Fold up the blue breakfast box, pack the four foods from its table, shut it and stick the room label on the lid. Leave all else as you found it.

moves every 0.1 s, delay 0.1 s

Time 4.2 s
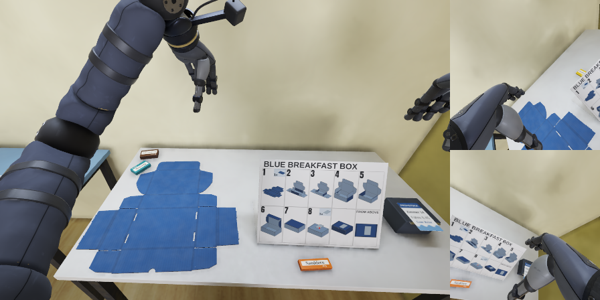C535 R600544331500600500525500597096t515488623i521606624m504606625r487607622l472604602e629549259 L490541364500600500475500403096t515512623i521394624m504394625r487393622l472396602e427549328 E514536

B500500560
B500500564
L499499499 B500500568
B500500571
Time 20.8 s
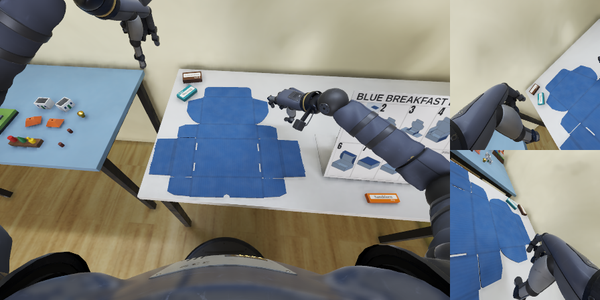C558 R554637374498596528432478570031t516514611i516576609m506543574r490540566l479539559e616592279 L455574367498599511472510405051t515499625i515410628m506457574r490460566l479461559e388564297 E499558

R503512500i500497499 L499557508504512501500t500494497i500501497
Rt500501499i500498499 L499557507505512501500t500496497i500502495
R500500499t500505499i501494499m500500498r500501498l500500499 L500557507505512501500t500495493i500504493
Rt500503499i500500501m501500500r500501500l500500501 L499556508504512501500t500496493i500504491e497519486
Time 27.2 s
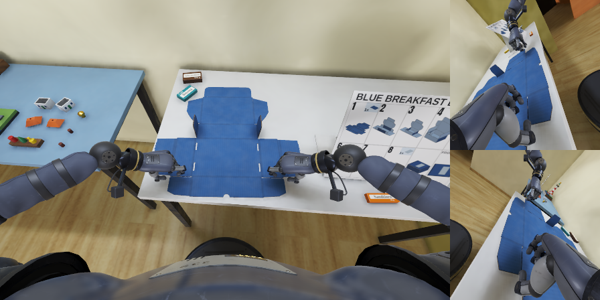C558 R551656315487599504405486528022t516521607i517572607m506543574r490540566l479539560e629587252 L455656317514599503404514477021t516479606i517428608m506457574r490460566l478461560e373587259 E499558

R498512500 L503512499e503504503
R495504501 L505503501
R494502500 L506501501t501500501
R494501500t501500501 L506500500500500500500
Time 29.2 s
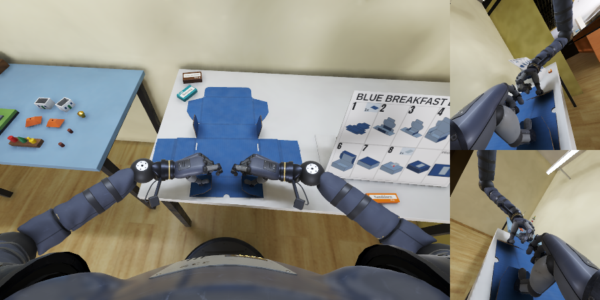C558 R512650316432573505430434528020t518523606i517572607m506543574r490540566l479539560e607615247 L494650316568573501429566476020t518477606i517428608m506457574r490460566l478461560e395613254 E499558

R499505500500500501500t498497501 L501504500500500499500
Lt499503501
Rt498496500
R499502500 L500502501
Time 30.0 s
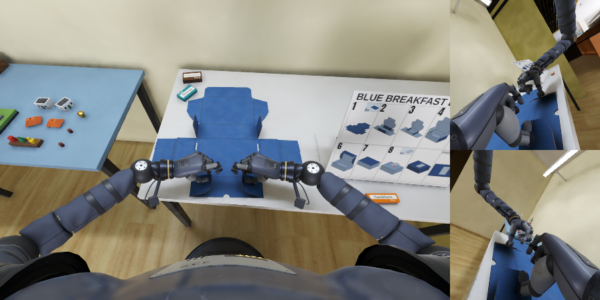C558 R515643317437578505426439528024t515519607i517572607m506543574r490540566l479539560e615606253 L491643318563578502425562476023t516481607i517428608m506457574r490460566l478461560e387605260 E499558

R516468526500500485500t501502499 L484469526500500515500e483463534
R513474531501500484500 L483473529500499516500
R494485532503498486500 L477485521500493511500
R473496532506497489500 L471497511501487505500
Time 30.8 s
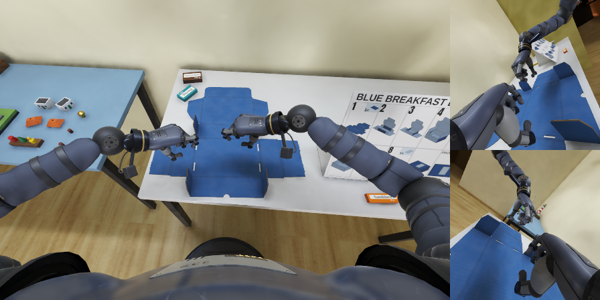C558 R506632344470594512407468517022t516521606i517572607m506543574r490540566l479539560e602600288 L469632333539591514420541456022t516479607i517428608m506457574r490460566l478461560e373584262 E499558

R464501532508496491500 L470503505501484502500
R463501532508496491500 L469503505501485502500
R463502531508496491500 L468503506501485502500
R463503531508496491500 L468503506501484502500
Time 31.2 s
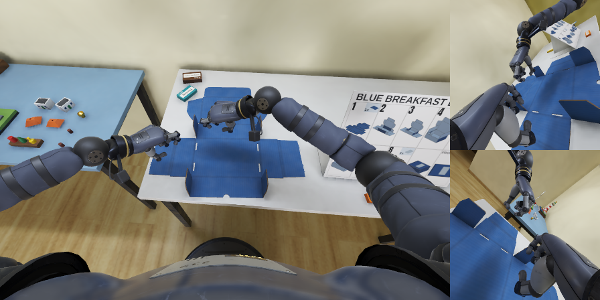C558 R490633359482596521402480508022t516521606i517572607m506543574r490540566l479539560e582597302 L454633336531592524431539439022t516479607i517428608m506457574r490460566l478461560e368577254 E499558

R465505530507496492500t501501500 L469504505501484501500
R469509526506496493500 L470506504503485500500
R479518518505498495500t500503500i500497499m500500499r500500499l500500499 L470509502506487498500e501509472
R489525509503499498500i500497500m499500500r499500500 L472512499509488496500e505517466
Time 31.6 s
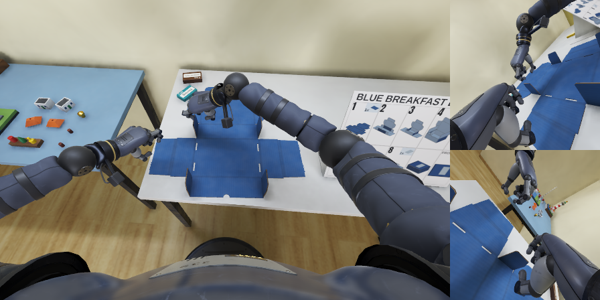C558 R476637372493595530400492501020t517522606i517572607m506544574r490540566l479539560e564593310 L439636338525590535449543425022t516479607i517428608m506457574r490460566l478461560e368579244 E499558

R496530503t500504499i500497499m500500499r500500499 L474515496512489494500
R499529500501500500500t500501501i500499501m500500501r500500501 L475517493513491493500
R500518499t500502500i500497500m501500500r500500499 L482512494508494496500
Rt501507498i502492497m500500499r500500497l500501498 L493505498503497499500
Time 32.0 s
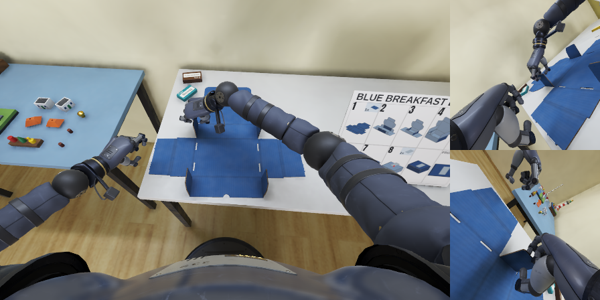C558 R473645374493595532400492500016t517525606i517569607m506543571r490540566l479539559e559595309 L429641337527582551463558427022t516479607i517428608m506457574r490460566l478461560e373590228 E499558

Rt500499500i500501500m500501503r500500501l500500501
R503513499t501500501i500499502m500500506r500500502
Rt501501501i500498502m500500507r500500502
hold
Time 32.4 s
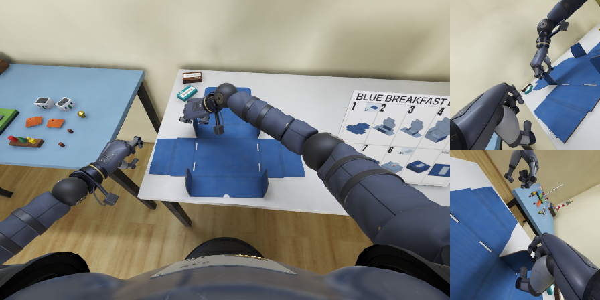C558 R473645374492594532400492500012t518528606i518565608m507544570r490540566l478539560e559596309 L428641337526581553464559428022t516479607i517428608m506457574r490460566l478461560e374591228 E499558

Rt500502500i500499500 L500501502
Rt500504499i500496499m500500504r500500499l501500499
Rt500509497i501492496m500500501r500500497l501500497
Rt501513495i502488494m500500498
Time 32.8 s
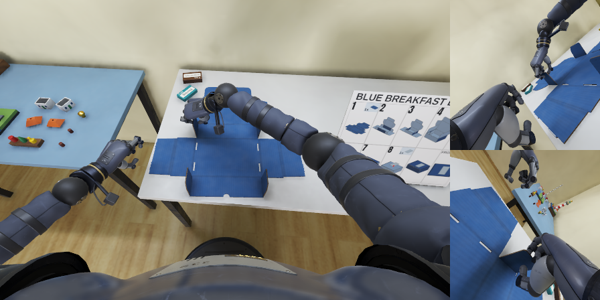C558 R473645374492594532400492500006t518532606i518561607m507544569r490540566l479539559e559596309 L428641337526581553464559428022t516479607i517428608m506457574r490460566l478461560e374591228 E499558

Rt502516492i503485492m500500498r500500497l501500497
Rt502515492i503485491m500500498r500500497l501500497
Rt502514492i504484491r500500497
Rt502515491i503483490m500500499r500500497l500500498
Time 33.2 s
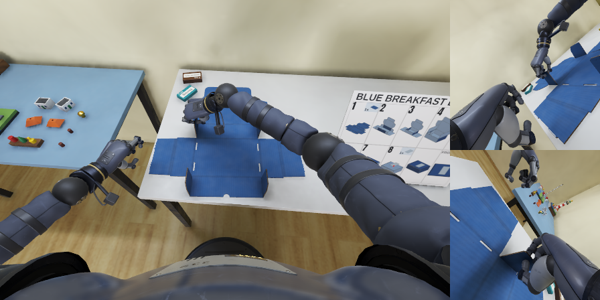C558 R474646374493595532400492500000t519540602i519556605m507545565r490540561l479539555e559596309 L428641337526581553464559428022t516479607i517428608m506457574r490460566l478461560e374591227 E499558

Rt502516491m500501499r500500497l500500498
Rm500501499l500501498
Ri503482489r500501498l500501498
hold
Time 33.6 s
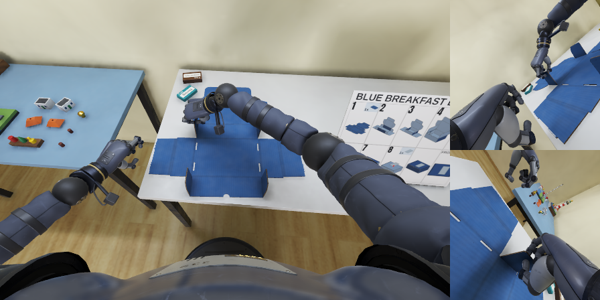C558 R474646374493595532400492500000t518541602i519556605m507545563r491540558l479540552e559596309 L428641337526581553464559428022t516479607i517428608m506457574r490460566l478461560e374591227 E499558

R504505498
R505499498m500500499r499501499l500501499
R504493499
R504487500t503519488i504480486r499501499
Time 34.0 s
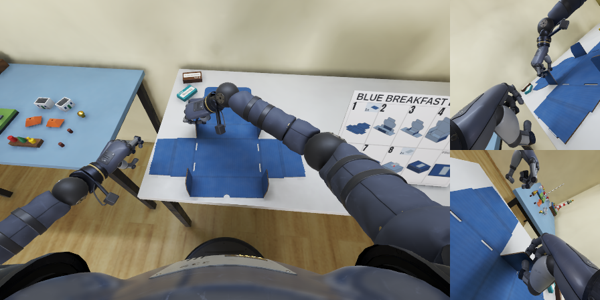C558 R475644373494595531400493500000t518540604i520555607m507545563r490541557l478541551e561595308 L428642337526581553464559428022t516479607i517428608m506457574r490460566l478461560e374591227 E499558

R504483499t502516490i503483488r500501499l500501499
R503484499t501512493i502486491m500500499r500501498
R502490500t501510494i502488492l500501499
Rt502513493i503487491r500501499
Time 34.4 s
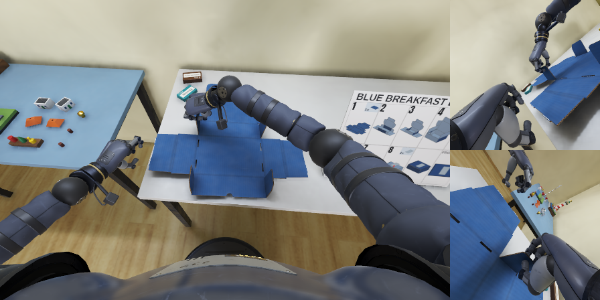C558 R476638373494595531400493500000t518540605i520554607m507545562r490542555l478542550e563593310 L428641337526581553464559428022t516479607i517428608m506457574r490460566l478461560e374591227 E499558

R500499500t502515491i503485489r500501500
Rt503517489i504483487m500500501l500500501
Rt503519487i505481485
Rt503520486i505480484
Rt503521486 L503504500
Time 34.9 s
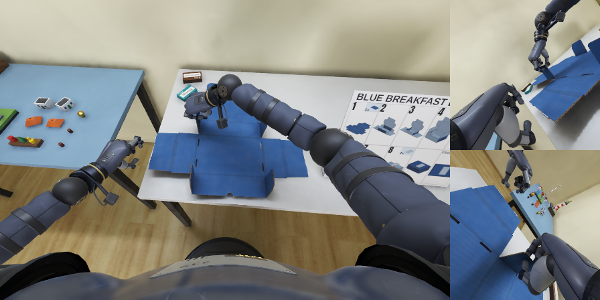C558 R476638373494595531400493500000t518540605i519554608m507545562r490543555l478542551e563593310 L428641337526581553464559428022t516479607i517428608m506457574r490460566l478461560e374591227 E499558

Ri505479483 L507512499501500499500
L512518499502500499500
L515519499502500499500
L517515499502500499500
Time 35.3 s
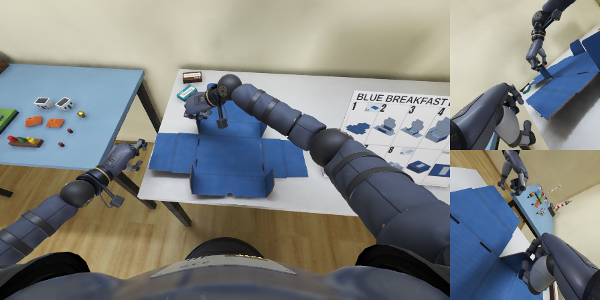C558 R476638373494595531400493500000t518540605i519554608m507545562r490543555l478542551e563593310 L432647337527580554465560429022t516479607i517428608m506457574r490460566l478461560e379598226 E499558

L519509499
L522503499
L524500499
R500504500 L519500499
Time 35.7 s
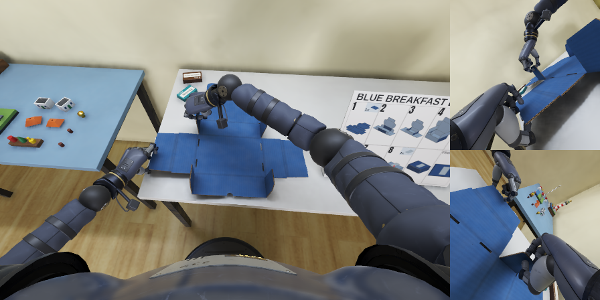C558 R476638373494595531400493500000t518540605i519554608m507545562r490543555l478542551e563593310 L442651336527579555465561429022t516479607i517428608m506457574r490460566l478461560e386606225 E499558

R499513500 L510499500t501499500
R499516500t502512493i503487491
R499509500t500501499i500498499
Rt500499500i500501500
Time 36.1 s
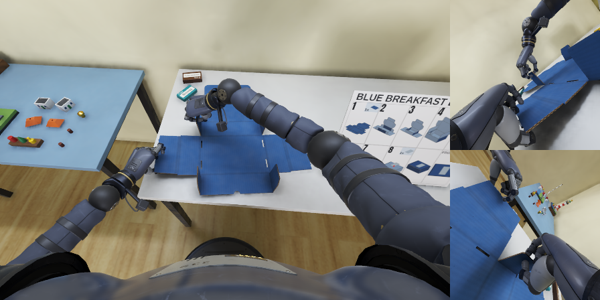C558 R476643373494595531400493500000t517540605i519554608m507545562r490543555l478542551e562595308 L445650336527579555465561429022t517479607i517428608m506457574r490460566l478461560e387607225 E499558

R500501499t500497500i500503500 Lt500499499
R502493499500501500500t500499500i500501500
R504474497499502500500t500498500i500502500e512490505
R512467491497506501500t500492501i499508500m500499504r500499502l500499501
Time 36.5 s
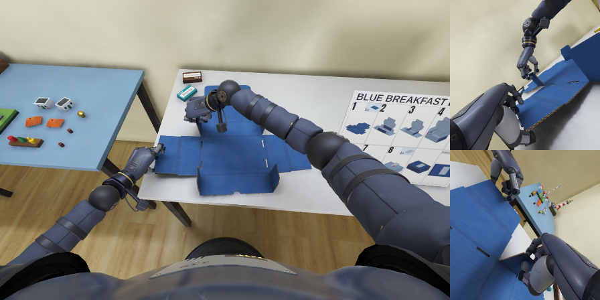C558 R476640373494595531400493501000t517538605i519556608m507545563r490543555l478542551e564593309 L445651336527579555465562429021t517478606i517428608m506457574r490460566l478461560e387607225 E499558

R526483481494513501500t499484501i498516499m500499506r500498506l501498505
R535501474492517501500t500494501i499505500m499500506r500499504l501497505
R538507472491519501500t500491501i499508500m499500506r500499507l501499504
R538509472490519501500t499493500i499505500m500499505r500499505l500500503
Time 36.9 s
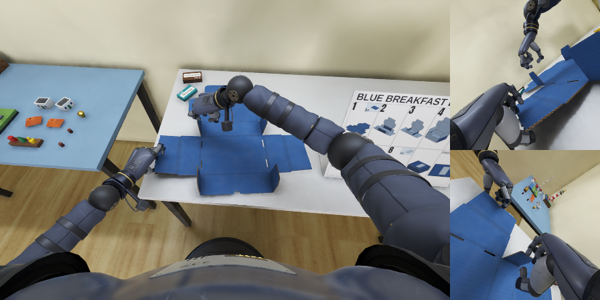C558 R488635364498597523403492522014t517527607i517567608m506545569r490541560l478540556e580596304 L445651336527579555465561429021t517478606i517428608m506457574r490460566l478461560e387607225 E499558

R537510472490519501500t498486505i498514504m500499504r500499504l500500502
R537510473491519501500t499495499i499505499l500500502
R538509473491519501500t499492506i499509507r500500501 Lt499501501
R534512475491517501500t499494505l501500501
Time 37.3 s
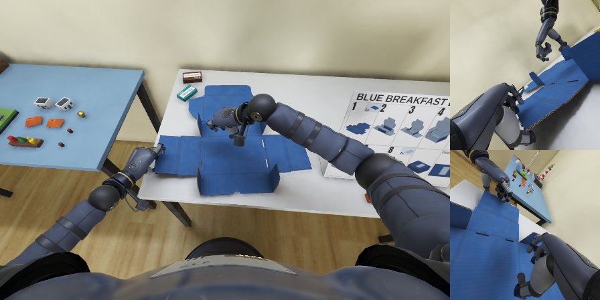C558 R507639349500600508416496554031t516515609i515579611m506543574r490540565l478540559e595601292 L445651336527579555465562429021t517479606i517428608m506457574r490460566l478461560e387607225 E499558

R526518480493514500500t500490512i500514514
R518522487495509500500t500494508i500505507
R509524494498504500500t499488508i500509505l500499501 Lt500500499
R503525498t502484504i500513501
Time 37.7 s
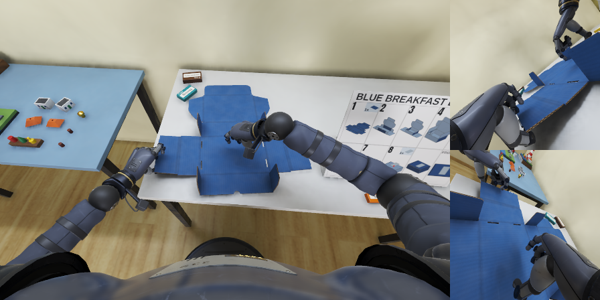C558 R515647343500600500424500565047t515505621i515590623m506543574r490540566l479540559e601604283 L445650336527579555465562429022t516479607i517428608m506457574r490460566l478461560e387607225 E499558

R500524499t501487502 Lt501499499
R500518500500500500500t500493499
R500510500
hold
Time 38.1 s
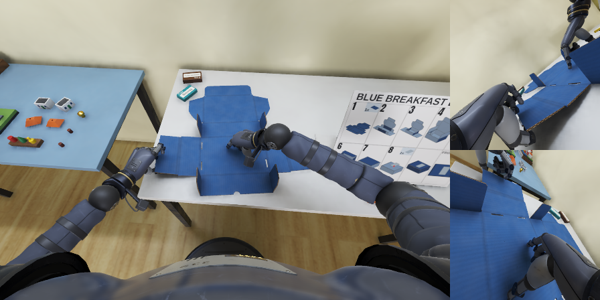C558 R515655342500600500425500566069t516489623i515603624m506543574r490540566l478539560e600606281 L445651336527579555465562429021t517479606i517428608m506457574r490460566l478461560e387607225 E499558

Rt498500500i501501500
hold
L505493499500498500500
L513478498499495501500
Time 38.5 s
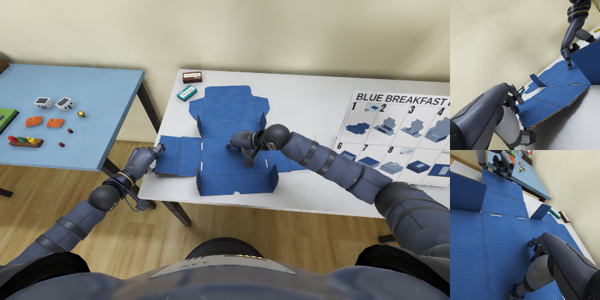C558 R515655342500600500425500566070t515489623i515603624m506543574r490540566l478539560e600606282 L445650336527579555465561429021t517479606i517428608m506457574r490460566l478461560e388608224 E499558

Rt499501500 L520466498496495502500i500499500
L526463501491498504500t500501501
L529466505487500505500t498507502i499493501
Rt499502501 L531469508485501506500t498508502i499494501
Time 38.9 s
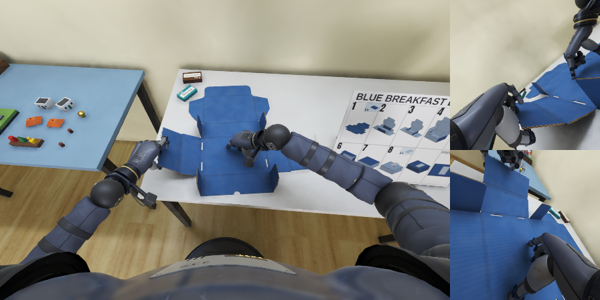C558 R515656343500600500425500566070t515489623i515604624m506543574r490540566l478539560e600606282 L454636336521585549466553422023t516480607i516427608m506457574r490460566l478461560e392612230 E499558

L534473510485503507500t499508502i499495502
L536477511485504507500t497511510i499494509
L538482511485505507500t498510510i499492511
L540487512486506507500t499511512i500491513
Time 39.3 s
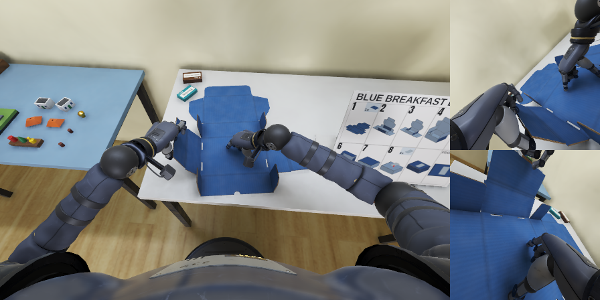C558 R515655342500600500425500566070t515489623i515604624m506543574r490540566l478539560e600606282 L469625339513595528458531415042t512493615i515417615m506457574r490460566l478461560e400616257 E499558

L541493513487506507500t503503507i501496506
L542500512487507507500t503502505i501494504
Rt500503501 L542507511488509507500t505498502i500496501
L541512510489510507500t505497501
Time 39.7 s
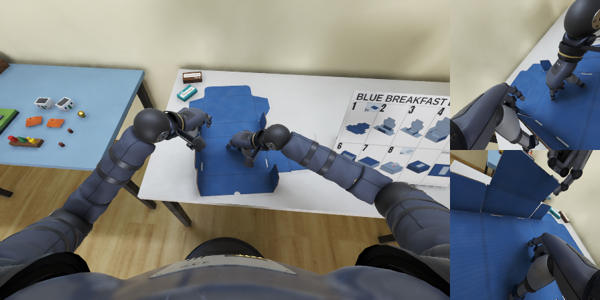C558 R515655342500600500425500566070t515489623i515604624m506543574r490540566l478539560e600606282 L487624343504600507447508416055t513502624i515407625m506457574r490460566l478461560e417616280 E499558

L539517509490510507500t504496500
L538521509492511506500
L528514507495509504500e521491518
L510496503498505502500t500498500e502487516
